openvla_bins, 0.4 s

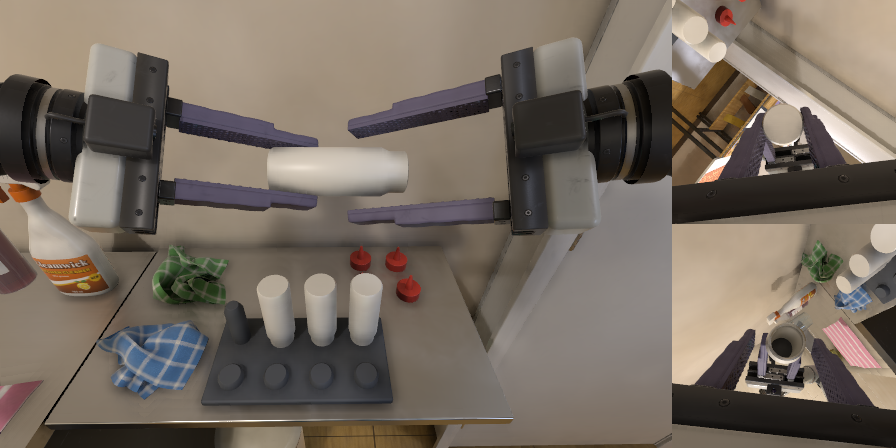R 27 -50 293, -88 6 47, -1 99 -14, 76. L -33 -49 299, 89 7 46, 1 -99 14, 45. Base. Head 0 37. Camera 1378, 0 -80 -60

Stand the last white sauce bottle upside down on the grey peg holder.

162 126 113 128 129 122 151 127 128 128 130 129 133 77 128 128 128 128 128
